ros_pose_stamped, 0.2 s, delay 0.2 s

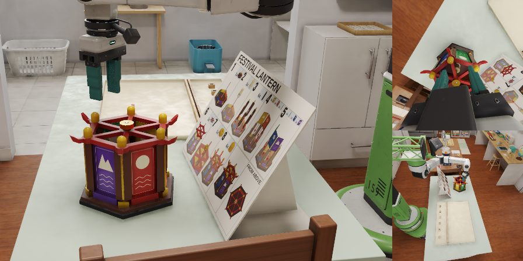R 809 217 222, 1 0 -100, -61 -79 -1, 49. Base. Camera 773 1231 557, -15 -91 -39, -99 15 2
pose: {position: {x: 0.8086, y: 0.2172, z: 0.2215}, orientation: {x: -0.947, y: 0.322, z: -0.002, w: 0.003}}
gripper: {position: 0.0495}
base: {forward: 0.0000, left: 0.0000, turn_left: 0.000}

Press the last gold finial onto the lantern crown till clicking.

pose: {position: {x: 0.7444, y: 0.2073, z: 0.2769}, orientation: {x: -0.947, y: 0.322, z: 0.000, w: -0.001}}
gripper: {position: 0.0850}
base: {forward: 0.0000, left: -0.0001, turn_left: 0.000}
